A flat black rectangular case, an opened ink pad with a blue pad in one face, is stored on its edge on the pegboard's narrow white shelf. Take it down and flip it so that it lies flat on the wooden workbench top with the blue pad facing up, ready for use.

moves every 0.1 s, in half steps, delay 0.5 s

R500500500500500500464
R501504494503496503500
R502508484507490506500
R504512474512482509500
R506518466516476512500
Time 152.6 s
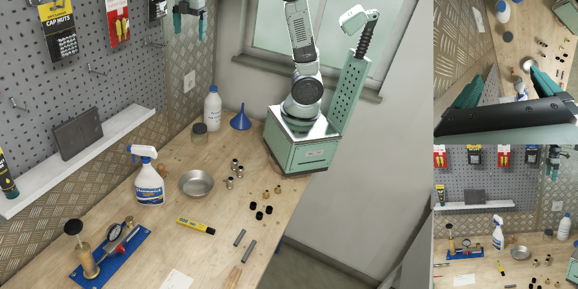C539 R479610535500600501588501452094e559558522

R505520460519474515500
R506518458519474515500
R506518458519474515500
R505520460519474515500
R504520458520474513500
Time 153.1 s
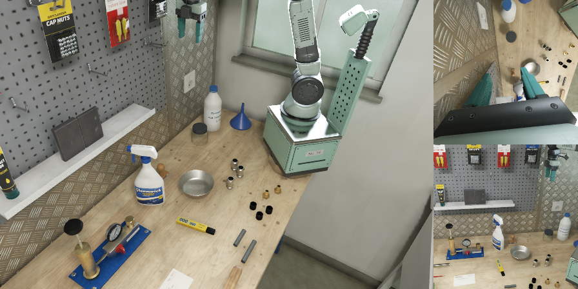C539 R480612531494600508592508461058e563557520

R504518458518474512500
R503516460517472514500
R501518459519472517500
R497518460519472517500
R493516461517474514500
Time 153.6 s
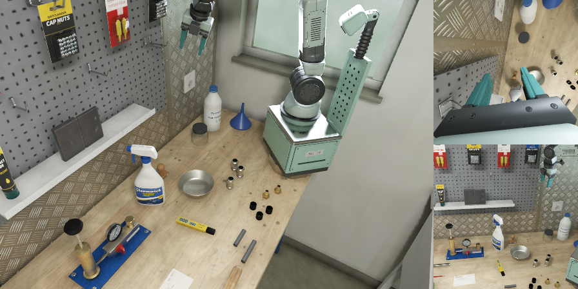C539 R481618520477595522596526488058e574554516

R489514460517474514500
R486514462517472516500
R484514463515472516500
R482514465515472516500
R480514464515472516500
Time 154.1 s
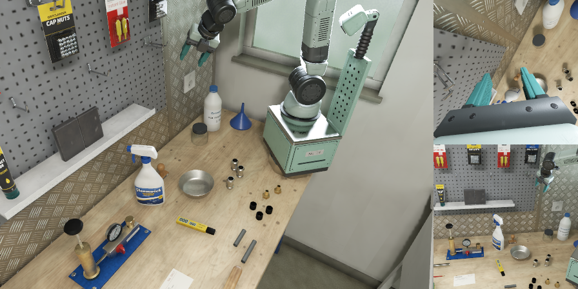C539 R481622509457586529590539519058e582553514

R477512466515472516500
R475512465515470516500
R473512467515470516500
R471512466513472515500
R469510466513472515500
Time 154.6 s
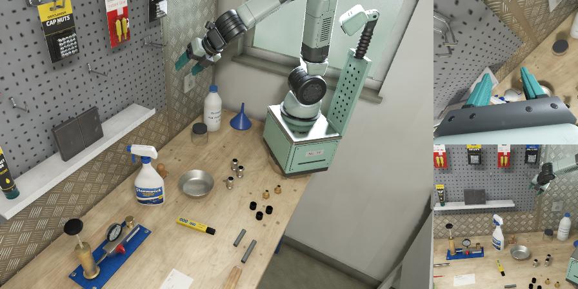C539 R476626499438573528575546547058e582553513

R467510465512470517500
R465510467512470517500
R464508469513470515500
R464508469513470515500
R464510471512470517500
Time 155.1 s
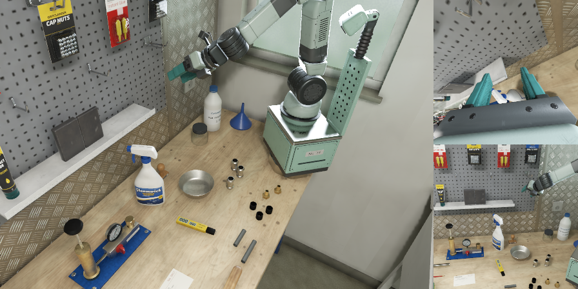C539 R469630489422560518552547571058e578553512

R462508468512470517500
R460508468512470517500
R460508470513470515500
R465506473511472515500
R474506479507478512500
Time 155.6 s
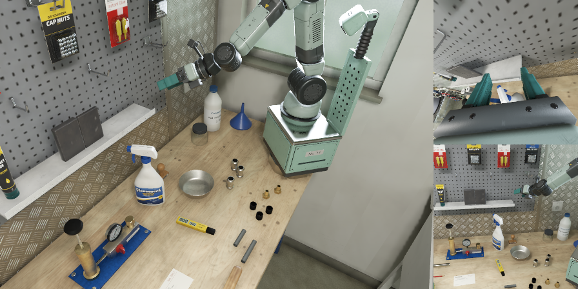C539 R459633481411546500522543587058e570555510

R480512479506482508500e457518533
R478510480506482508500e443526569
R474506481508480510500e428542604
R473506477509476512500e417566626
R471504477507476514500e412590635
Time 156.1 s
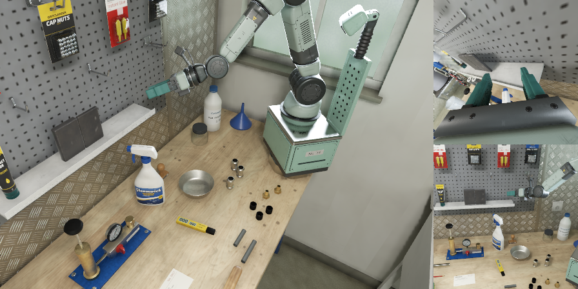C539 R449635473408534480493534594058e557559511

R467504476509474514500e410620635
R463504473511472515500e415646626
R464506471510470517500e427652598
R464510471510468517500e444638563
R462514470510468517500e454620538
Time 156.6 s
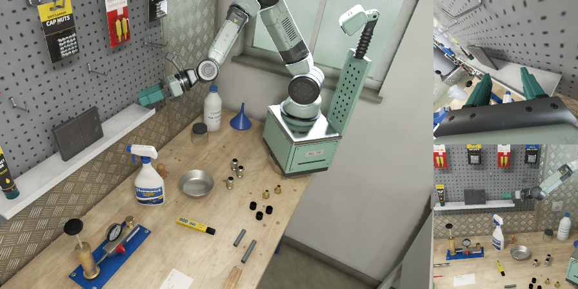C539 R443638467411528465472526593058e540569532

R468512470511470515500e468586515
R475510476509476512500e477558503
R484506482504484507500e486534497
R490506489503490505500e490522498
R493504494503494505500
